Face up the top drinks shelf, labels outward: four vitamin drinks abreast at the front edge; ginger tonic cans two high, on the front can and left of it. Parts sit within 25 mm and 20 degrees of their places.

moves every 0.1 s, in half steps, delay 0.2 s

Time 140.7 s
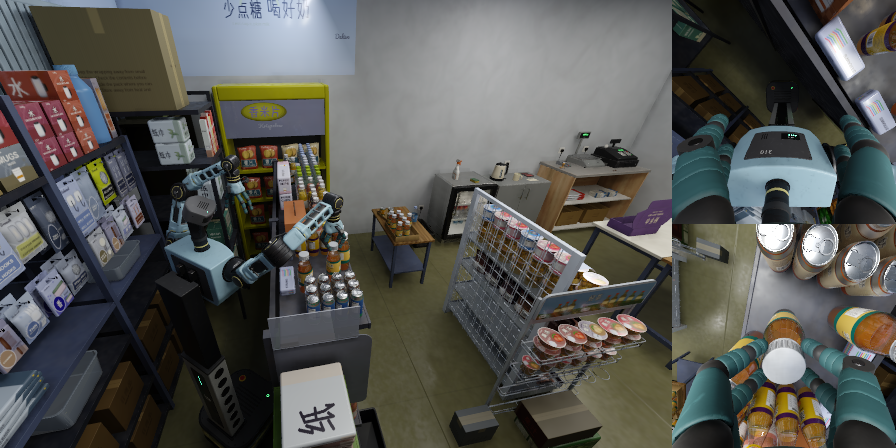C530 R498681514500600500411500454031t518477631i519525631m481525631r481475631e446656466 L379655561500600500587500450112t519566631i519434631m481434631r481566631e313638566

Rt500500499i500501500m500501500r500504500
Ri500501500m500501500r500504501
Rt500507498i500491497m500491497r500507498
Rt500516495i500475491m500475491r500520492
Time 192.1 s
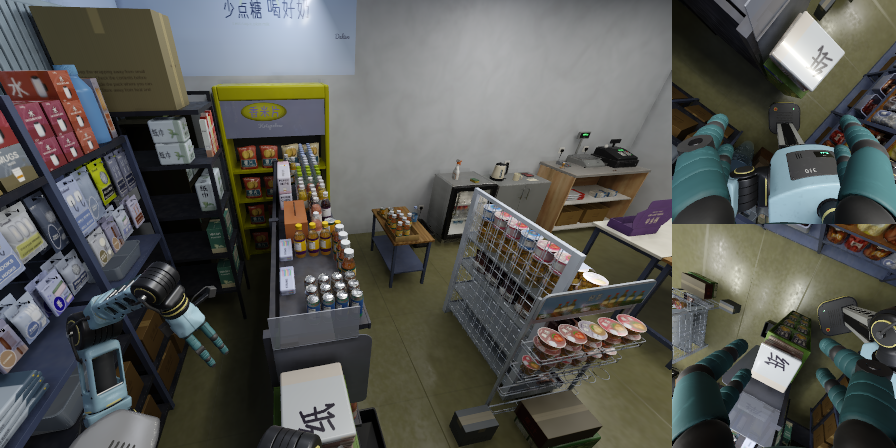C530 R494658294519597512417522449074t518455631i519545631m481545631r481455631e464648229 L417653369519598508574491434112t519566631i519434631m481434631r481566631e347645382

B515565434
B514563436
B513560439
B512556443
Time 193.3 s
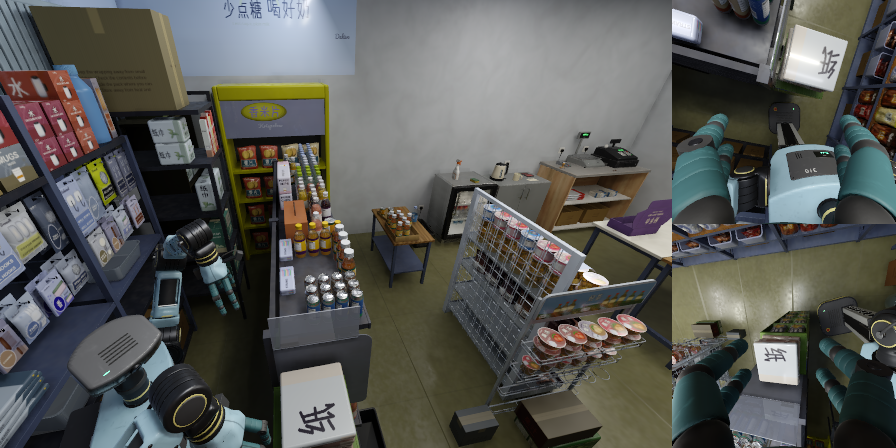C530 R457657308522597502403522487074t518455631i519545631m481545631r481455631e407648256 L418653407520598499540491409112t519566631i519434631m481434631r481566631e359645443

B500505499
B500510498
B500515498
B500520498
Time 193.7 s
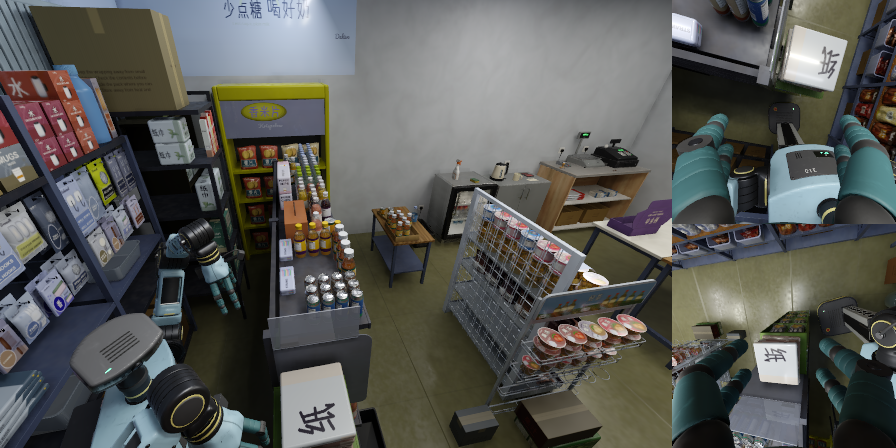C530 R457658307522598503403522488074t518455631i519545631m481545631r481455631e405648258 L419653407520598499539491408112t519566631i519434631m481434631r481566631e359645445

B501524497
B501528495
B501532495
B501536494
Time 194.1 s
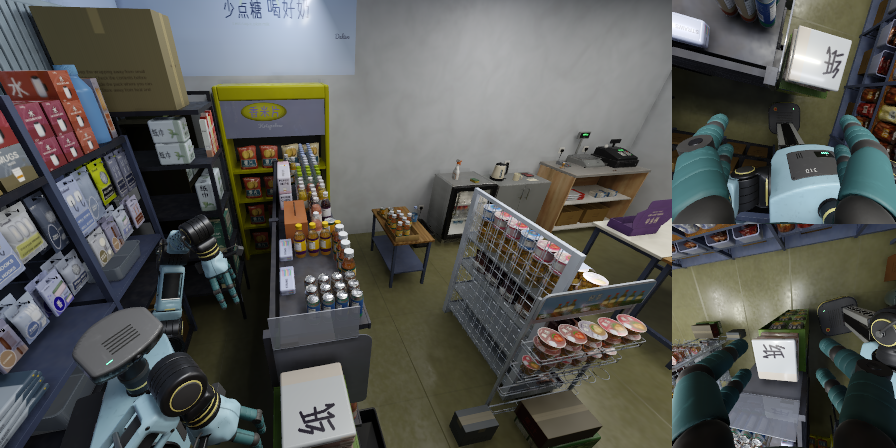C530 R453658314522597502403522489074t518455631i519545631m481545631r481455631e402648265 L416653414520598499539491408112t519566631i519434631m481434631r481566631e357645453

B502540494
B502543493
B502547493
B501550492
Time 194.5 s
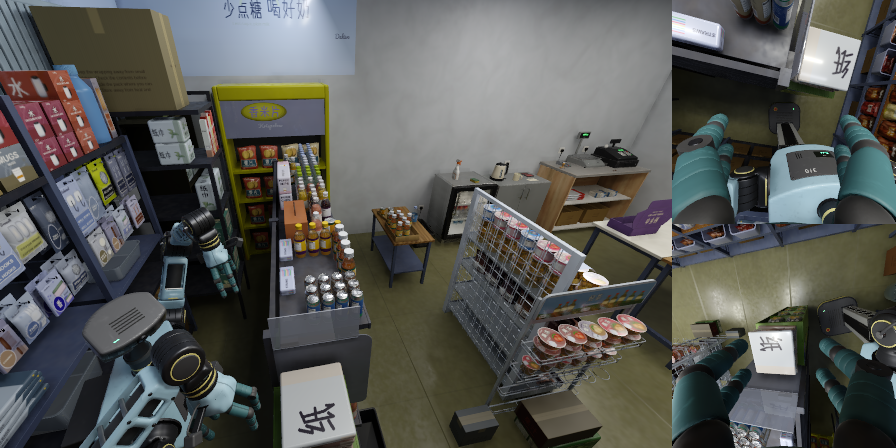C530 R448658325522598502403522491074t518455631i519545631m481545631r481455631e395648277 L413653426520598499537491408112t519566631i519434631m481434631r481566631e353645466

B501554492
B502556491
B502559491
B502561491
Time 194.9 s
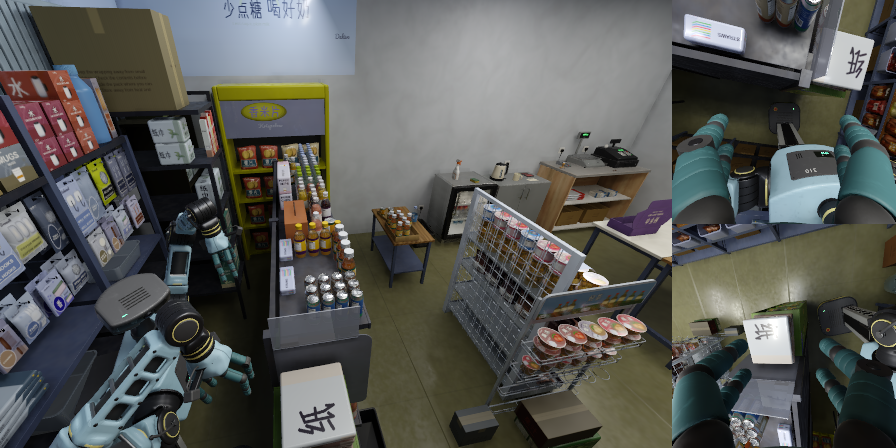C530 R438658345522597501403522493074t518455631i519545631m481545631r481455631e384648300 L406653447520598498535491407112t519566631i519434631m481434631r481566631e347645490

B502564491
B503566490
B503568489
B502569489
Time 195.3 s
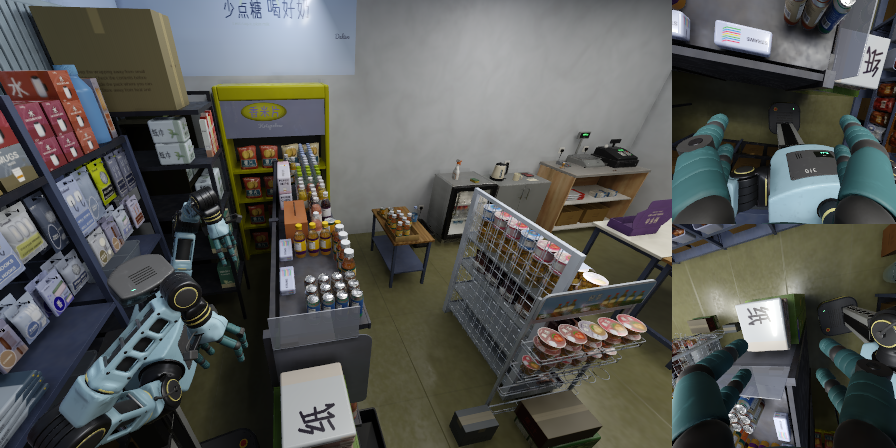C530 R430658363522597501403522495074t518455631i519545631m481545631r481455631e376648318 L400653466520598498533491406112t519566631i519434631m481434631r481566631e343645508

B502570489
B502571489
B503571489
B503572489
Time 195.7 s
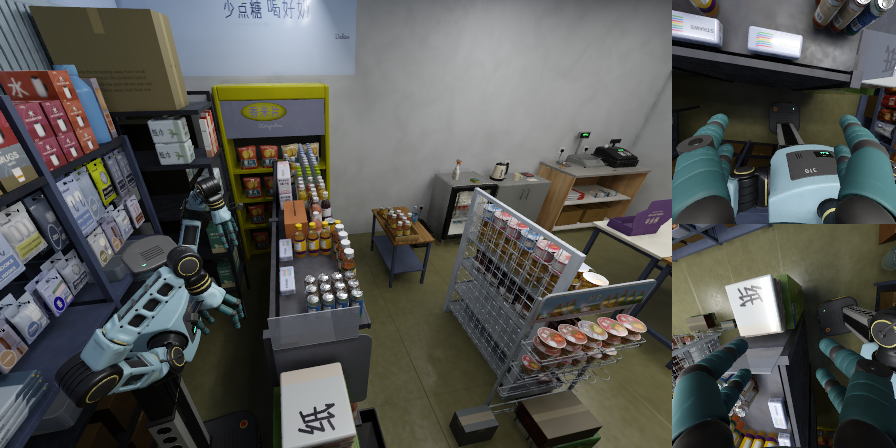C530 R419658391522597500403522499074t518455631i519545631m481545631r481455631e362648350 L392653495520598497529491405112t519566631i519434631m481434631r481566631e336645542

B503572489
B502572489
B502571489
B503571489
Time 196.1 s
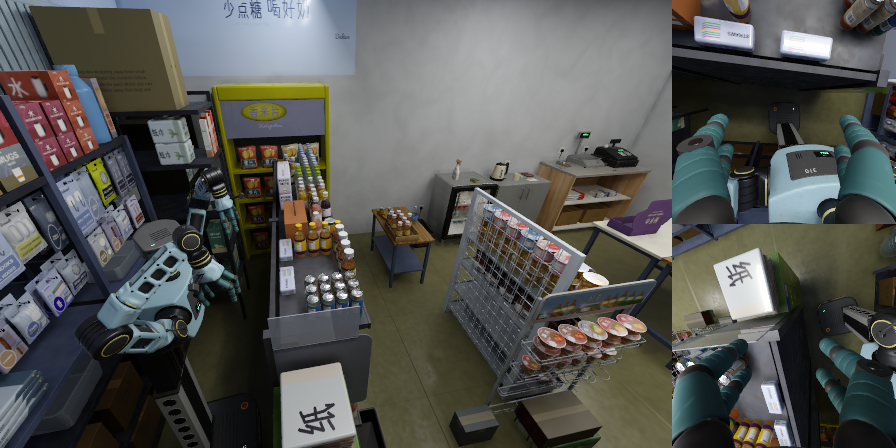C530 R411658413522597500403522501074t518455631i519545631m481545631r481455631e354648371 L387653517520598497527491404112t519566631i519434631m481434631r481566631e333645563

B503570489
B503569490
B502567490
B502565490
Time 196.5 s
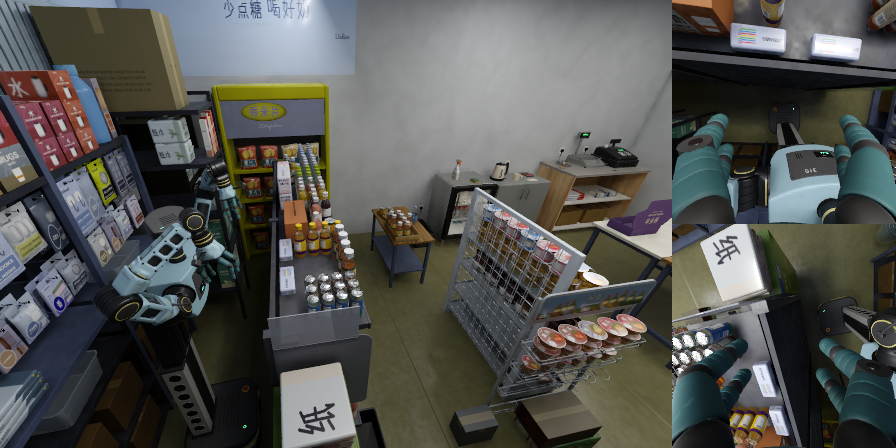C530 R402658439522597499403522504074t518455631i519545631m481545631r481455631e344648398 L382653544520598496524491403112t519566631i519434631m481434631r481566631e329645591

B502563490
B502561491
B502558491
B502555492
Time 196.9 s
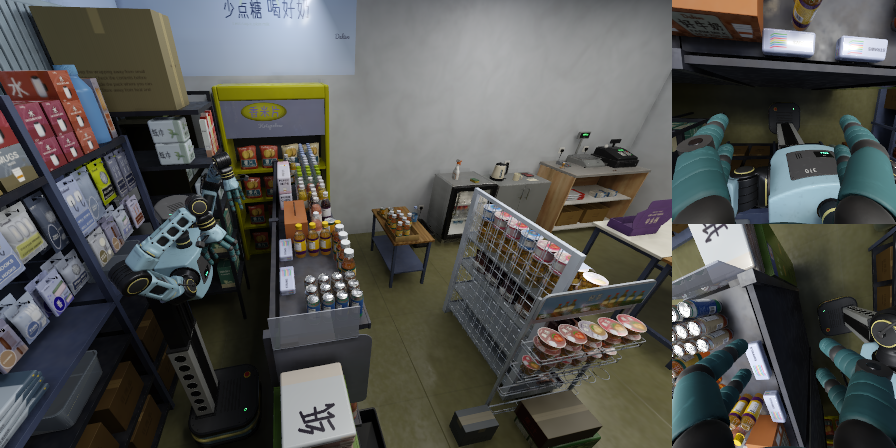C530 R395658463522597498403522507074t518455631i519545631m481545631r481455631e335648424 L378653569520598495521491403112t519566631i519434631m481434631r481566631e326645616

B502552492
B501549493
B501546493
B501542493
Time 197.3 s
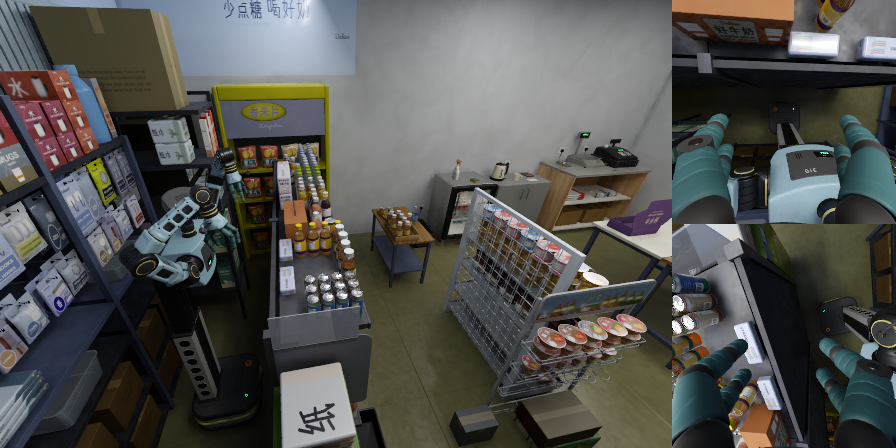C530 R390658484522597498403522509074t518455631i519545631m481545631r481455631e329648446 L374653590520598495519491402112t519566631i519434631m481434631r481566631e324645639

B502538494
B501534495
B501531495
B501527496
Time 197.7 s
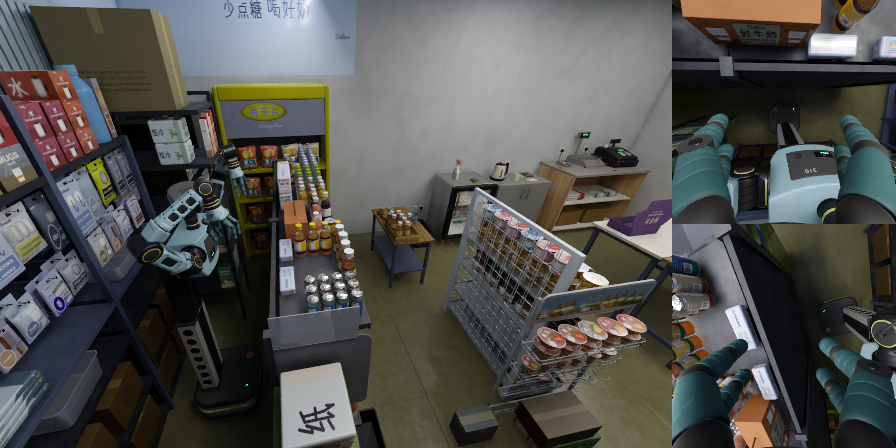C530 R385657501522597497403522511074t518455631i519545631m481545631r481455631e323648466 L372653607520598494517491402112t519566631i519434631m481434631r481566631e323645659

B501522497
B500517498
B500513498
B500509498
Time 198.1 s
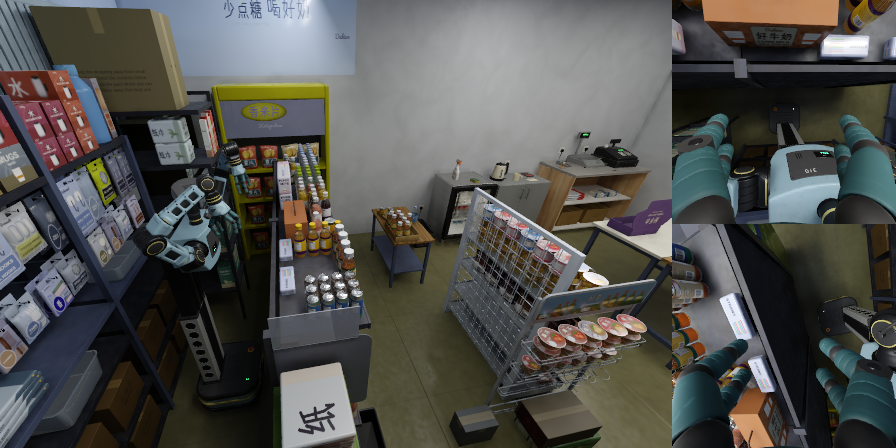C530 R383657511522597497403522512074t518455631i519545631m481545631r481455631e321648475 L371653617520598494516491402112t519566631i519434631m481434631r481566631e323645668

hold
hold
hold
hold
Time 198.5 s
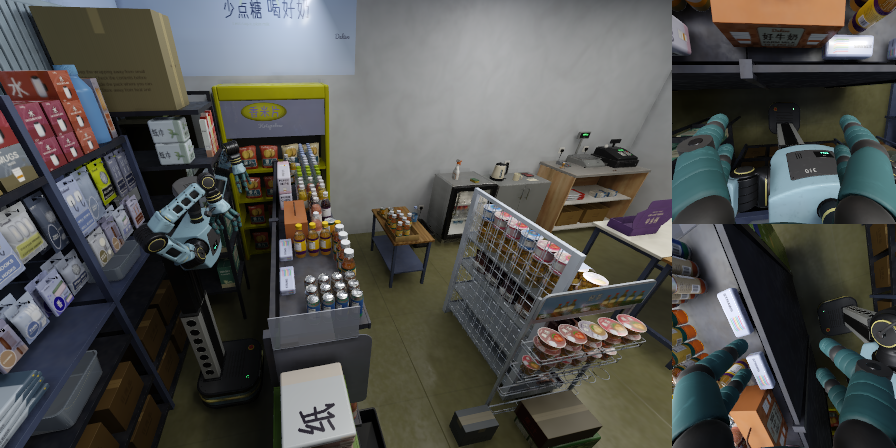C530 R382657513522597497403522513074t518455631i519545631m481545631r481455631e320648477 L371653620520598494515491402112t519566631i519434631m481434631r481566631e323645670

L501502504499502499500
L508510517496506498500e511516520
L519522532490510498500e520532539
L529536546486514497500e529552558
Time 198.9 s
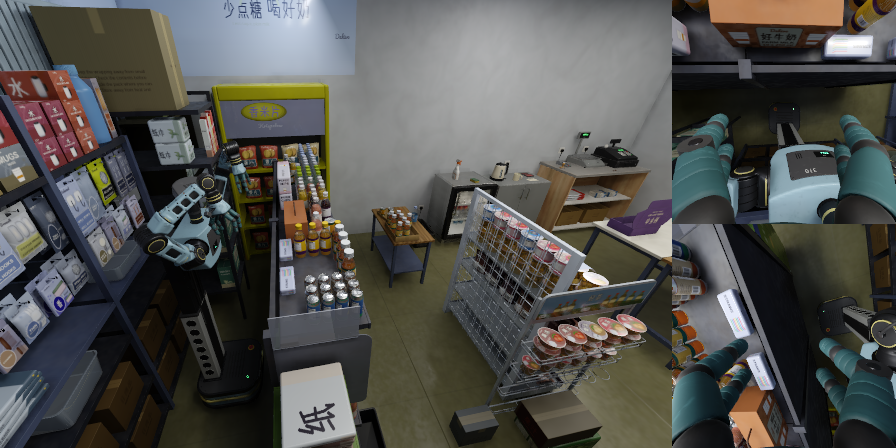C530 R383658512522597497403522513074t518455631i519545631m481545631r481455631e320648477 L371653619520598494515491402112t519566631i519434631m481434631r481566631e323645670

L541548562480516494500e532574576
L549562580478516488500e529598590
L554576597477512484500e517620598
L553588617477506478500e497638600
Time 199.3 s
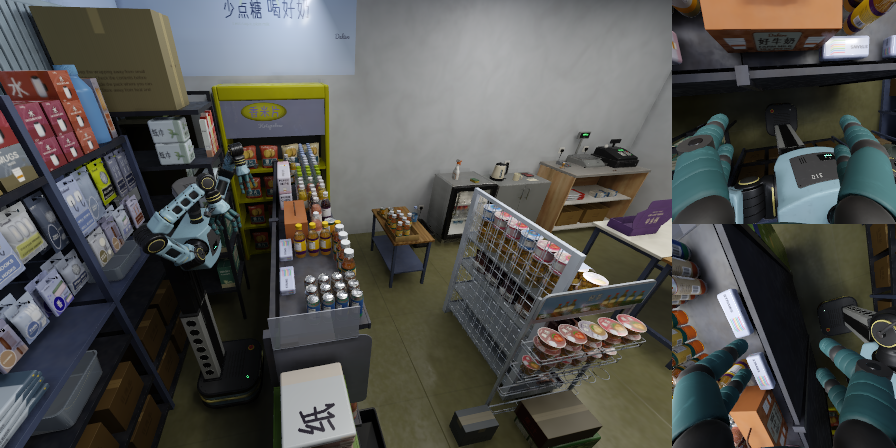C530 R382658512522597497403522513074t518455631i519545631m481545631r481455631e320648477 L376658624521597486508484402112t519566631i519434631m481434631r481566631e326652678

L547600633480496472500e471650595
L535608650487486468500e440654585
L516612662499474466500e410646567
L496610670514464468500e378624548
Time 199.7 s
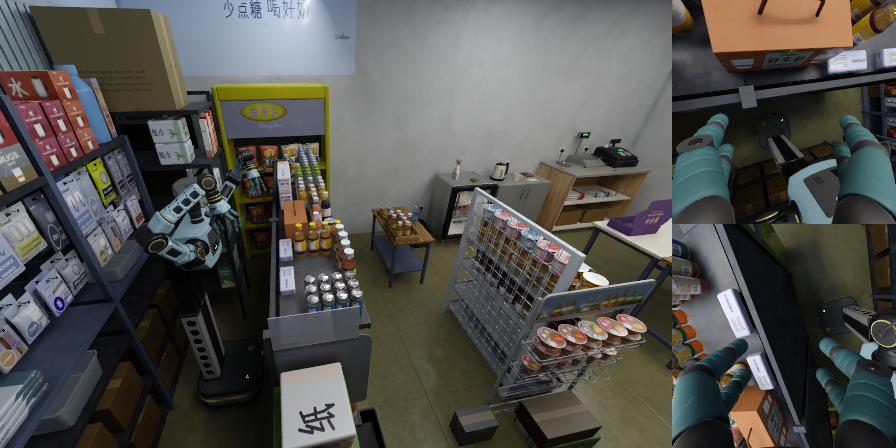C530 R383658513522598497403522513074t518455631i519545631m481545631r481455631e320649477 L385671641530591472501471404112t519566631i519434631m481434631r481566631e327673694

L473604672531458471500
Re500498503 L452590667545456478500e346562504
L434572653559460487500e348528483
L424550636568464494500e357496469
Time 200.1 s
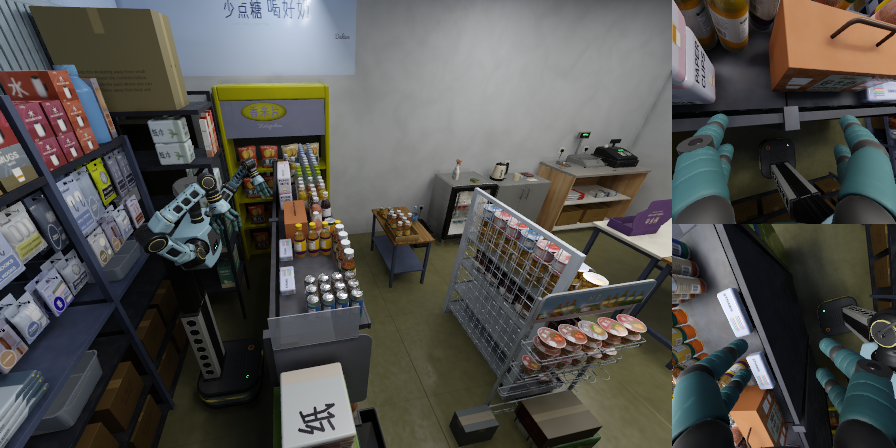C530 R382657513522598497403522513074t518455631i519545631m481545631r481455631e320648477 L387689668550585481511472405112t519566631i519434631m481434631r481566631e310694703

L422528613573470503500e371466458
L426510588573476509500e396454455
L437498564566482513500e418448456
L452490542553490513500e443452462
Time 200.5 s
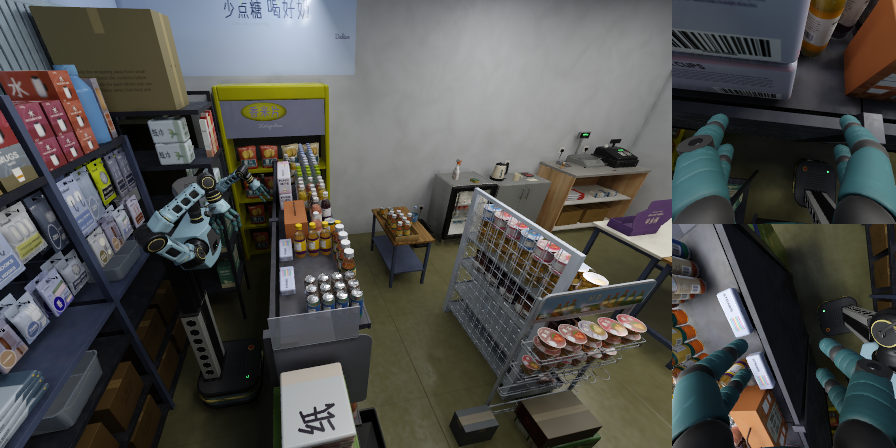C530 R382657513522597497403522513074t518455631i519545631m481545631r481455631e320648477 L377699693555581520530503405112t519566631i519434631m481434631r481566631e286697700

L468490527541494512500e464464473
L481492515e481476482
Le492488491
hold
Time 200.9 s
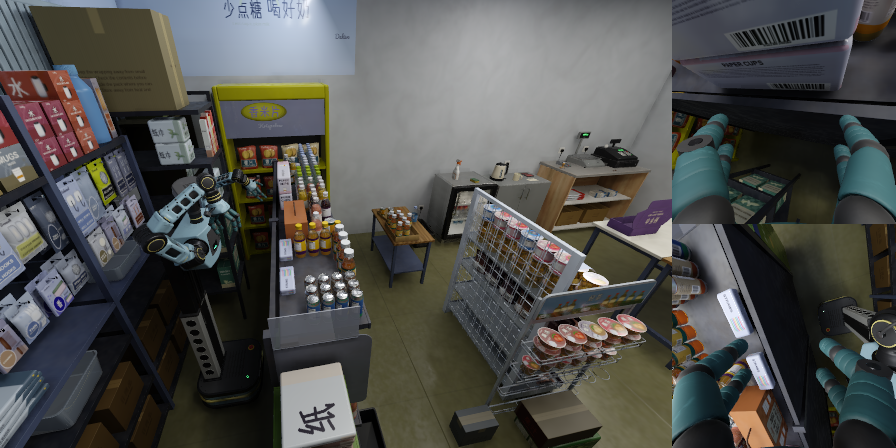C530 R382658513522597497403522513074t518455631i519545631m481545631r481455631e320648477 L368698703547572551536537414112t519566631i519434631m481434631r481566631e274688693

hold
hold
hold
hold
hold
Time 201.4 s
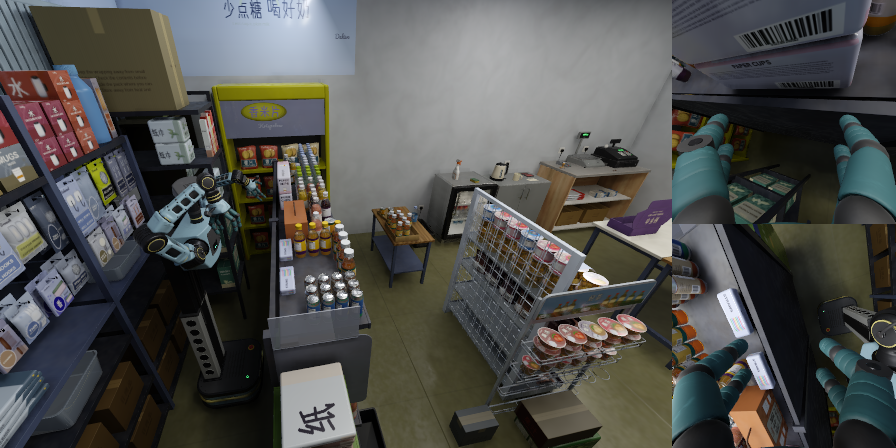C530 R382658513522597497403522513074t518455631i519545631m481545631r481455631e320648477 L367697703546571553536540416112t519566631i519434631m481434631r481566631e273688692

L502500496
hold
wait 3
L493484507494494500500t500489500i500511500m500511500r500489500
L487466518487488501500t500488500i500512500m500512500r500488500
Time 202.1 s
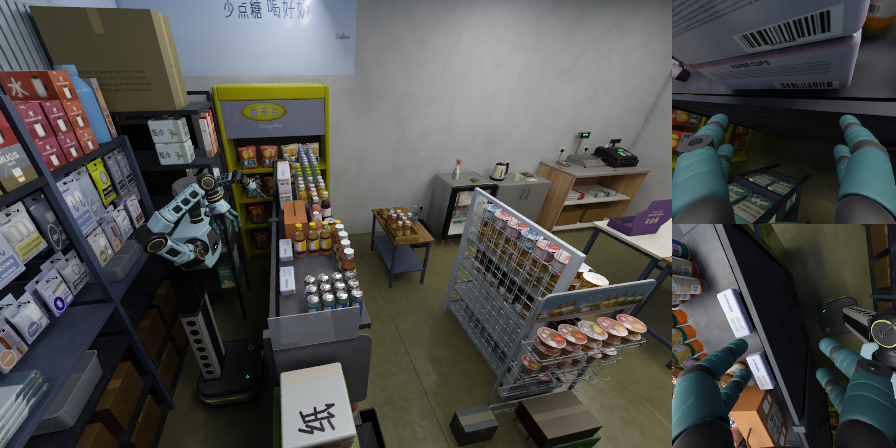C530 R382658513522597497403522513074t518455631i519545631m481545631r481455631e320648477 L367697703546571553536540416112t519566631i519434631m481434631r481566631e274688693

L476436536476476500500t500489500i500511500m500511500r500489500
L467412552465466503500t500489500i500511500m500511500r500489500e536464510
L458394566457456504500t500498500i500501500m500501500r500499500e529426490
L453384570455450504500t500492500i500512501m500512501r500488501e516384461
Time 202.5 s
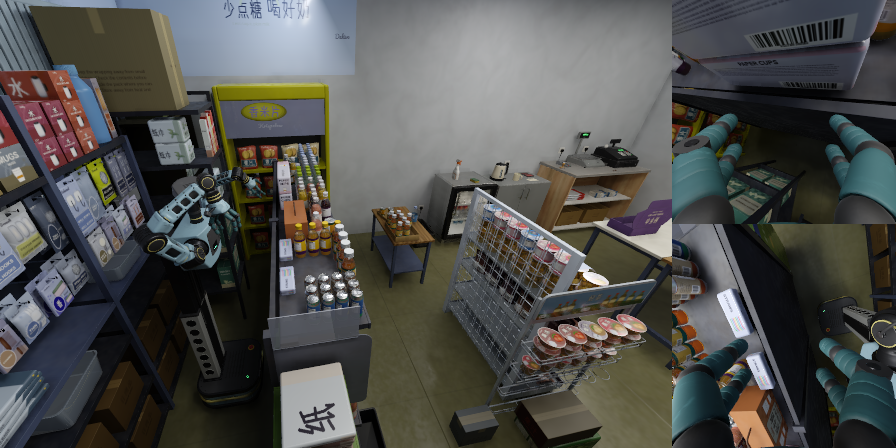C530 R382658513522597497403522513074t518455631i519545631m481545631r481455631e320648477 L365691706542575551542533416091t519553631i519446631m481446631r481554631e278686694

L452378569456448505500t500496500i500503500m500503500r500497500e518360437
L455372566462446506500i500503499m500503499r500497499e539358434
L456372565466446507500i500499499m500499499r500501499e569374439
L461378561469448507500t500489499i500516499m500516499r500484499e594394449
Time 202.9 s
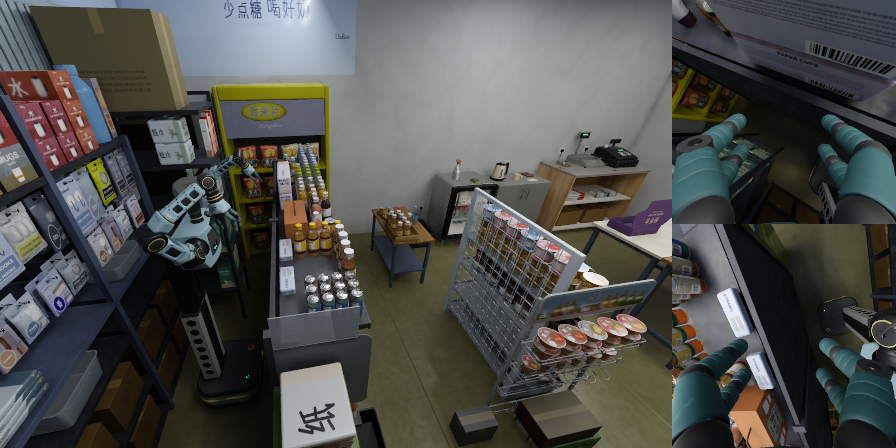C530 R382658513522597497403522513074t518455631i519545631m481545631r481455631e320648477 L358677717529587540561516422076t519546632i519454632m481454632r481546632e280673690

L468402551474456507500t500500499i500501500m500501500r500499500e596420460
L479428539483466508500t500502500i500499500m500499500r500501500
L486458524491480505500
hold
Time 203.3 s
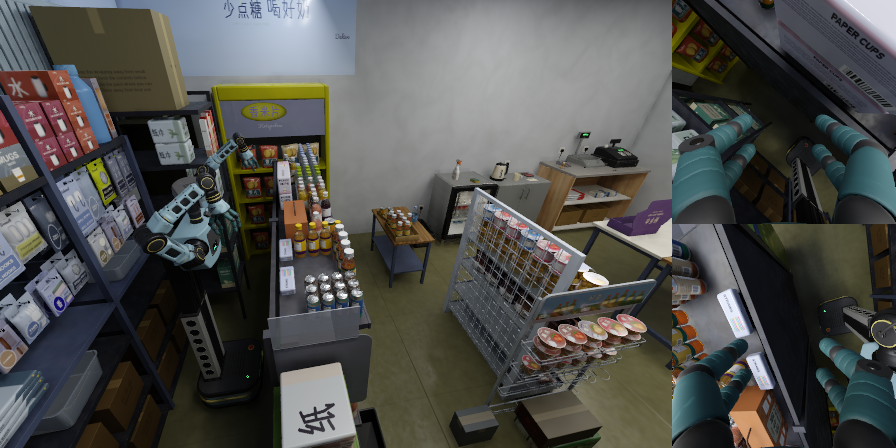C530 R382658513522597497403523513074t518455631i519545631m481545631r481455631e320648477 L351658727515595528580505440063t519540631i519460631m481460631r481540631e292655681

hold
hold
hold
hold
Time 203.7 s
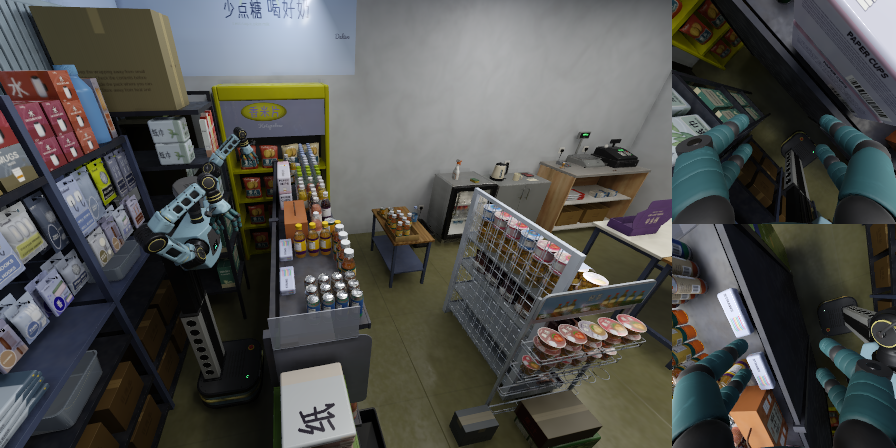C530 R383658513522597497403522513074t518455631i519545631m481545631r481455631e320648477 L350653730511596525585504447073t519545631i519456631m481456631r481544631e300651679

B500502499
B501508496
B503517491
B505526486
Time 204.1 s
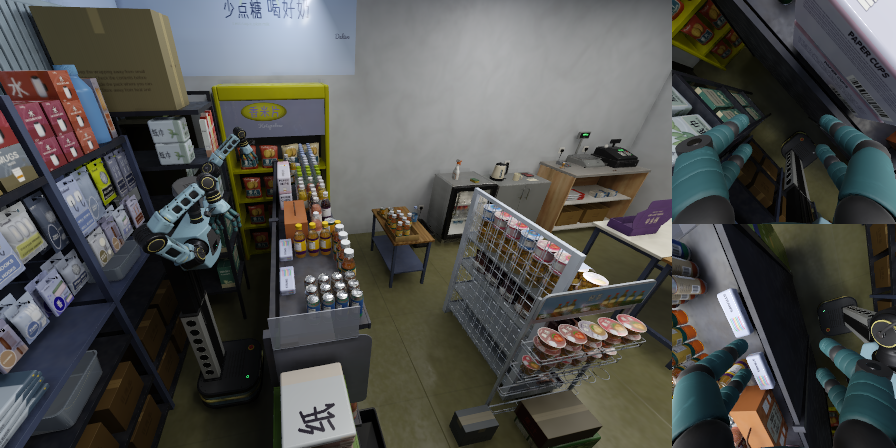C530 R382658513522597497403522513074t518455631i519545631m481545631r481455631e320648478 L350653730511596526585505447073t519545631i519455631m481455631r481545631e300651680

B507534481
B508542477
B509549473
B510554470
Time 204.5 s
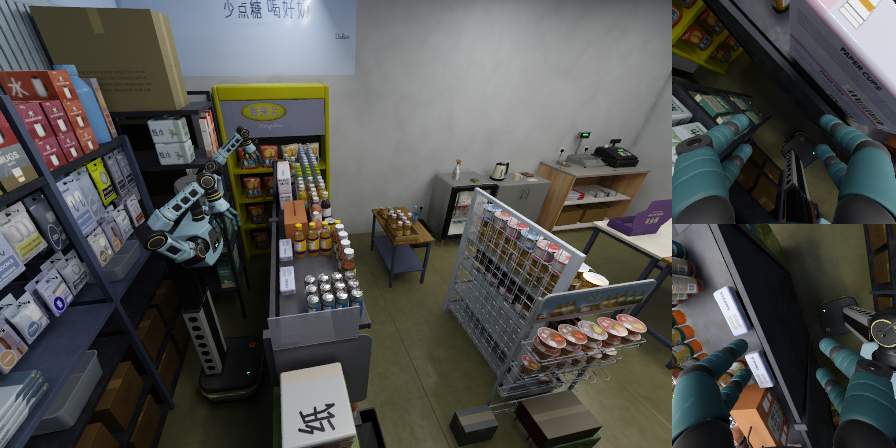C530 R380658518522597496404522516074t518455631i519545631m481545631r481455631e317648486 L355652736512596526583505444073t519545631i519455631m481455631r481545631e304651689

B512557468
B512560467
B513561466
B512561466
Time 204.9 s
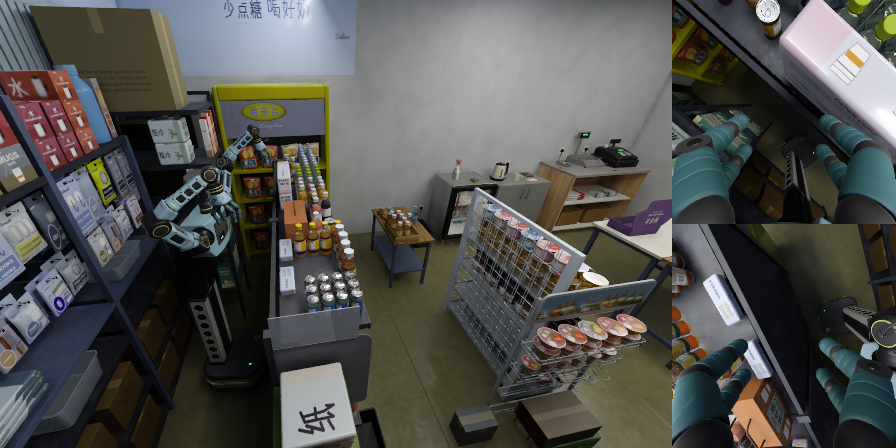C530 R376657535522597494406522524074t518455631i519545631m481545631r481455631e310648507 L369653754514596524578505437073t519545631i519455631m481455631r481545631e314650710

B512560466
B511557468
B511553470
B510548474
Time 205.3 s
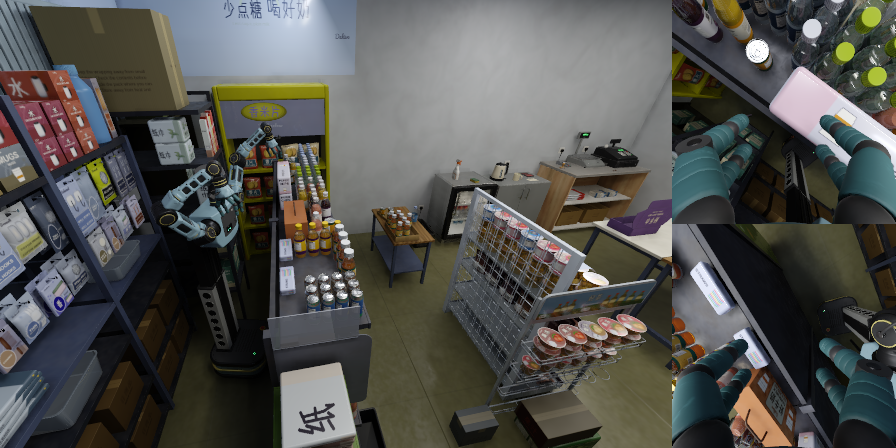C530 R373657556521597492409522534074t518455631i519545631m481545631r481455631e304648538 L390653774516596522571505429073t519545631i519455631m481455631r481545631e332650739

B508541477
B506533481
B504525486
B503517491
